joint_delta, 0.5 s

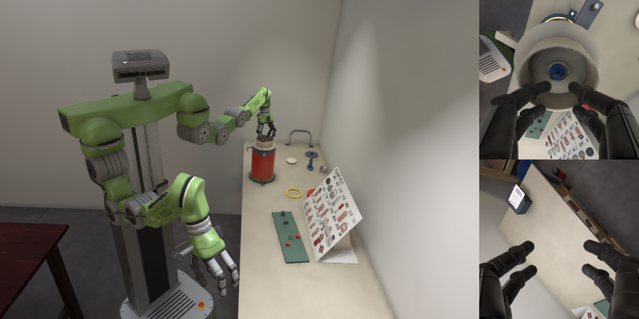R joints 3 22 83 30 123 145 -56, 639 -223 427, 41 -2 -91, -91 7 -41, 64, tips 19 -40 146, 18 40 146, -18 40 146, -18 -40 146. L joints 99 64 24 16 136 143 -86, 43 795 289, 22 -10 -97, 42 91 1, 21, tips 19 19 147, 18 -18 146, -18 -26 148, -18 28 148. Torso joints 717. Base. Camera 1016 -594 1086, -56 66 -49, 75 66 2

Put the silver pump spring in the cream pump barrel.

R500500500500500500500501t500500500i500500500m500500500r500499500 L502370686547429623653540t500519500i500480500m500488499r500511498 B500500500
